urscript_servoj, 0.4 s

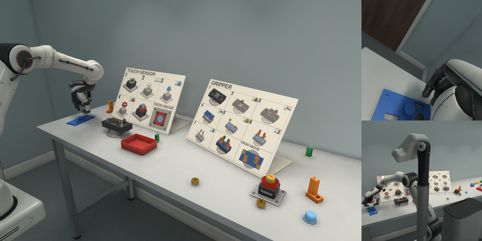R joints -11 32 78 25 69 -106, 682 267 45, 2 6 -100, 22 97 6, 21, tips 23 37 154, 24 97 157, 9 61 105, -14 57 94, -30 56 84. Torso joints 339. Base. Camera -186 -874 521, 80 47 -37, 50 -87 -1
servoj([-0.1892, 0.5646, 1.3689, 0.4345, 1.2122, -1.8481])
rq_move(216)
set_thumb([0.023, 0.037, 0.154])
set_index([0.024, 0.097, 0.157])
set_middle([0.009, 0.061, 0.105])
set_ring([-0.014, 0.057, 0.094])
set_little([-0.030, 0.056, 0.084])
set_torso([0.339])
set_base([0.000, 0.000, 0.0000])

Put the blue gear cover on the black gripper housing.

servoj([-0.1929, 0.5571, 1.4076, 0.4551, 1.1833, -1.8594])
rq_move(217)
set_index([0.023, 0.097, 0.157])
set_middle([0.008, 0.061, 0.105])
set_ring([-0.014, 0.057, 0.093])
